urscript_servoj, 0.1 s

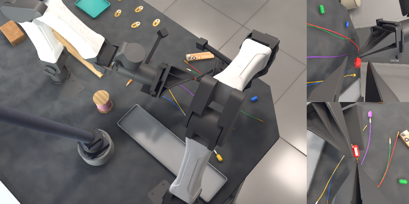R joints 17 27 85 81 56 71, 341 -77 120, -33 48 -81, 84 55 -2, 2. L joints 59 0 147 -35 92 -114, 324 -48 123, 50 -78 -37, -16 -51 85, 36. Camera -44 -473 1073, 22 40 -89, 77 -64 -9
servoj([0.3010, 0.4730, 1.4758, 1.4081, 0.9807, 1.2349]) # right
rq_move(248) # right
servoj([1.0253, -0.0063, 2.5701, -0.6121, 1.5981, -1.9858]) # left
rq_move(131) # left

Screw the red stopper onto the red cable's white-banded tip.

rq_move(255) # right
servoj([1.0341, -0.0171, 2.5404, -0.5728, 1.6023, -1.7454]) # left
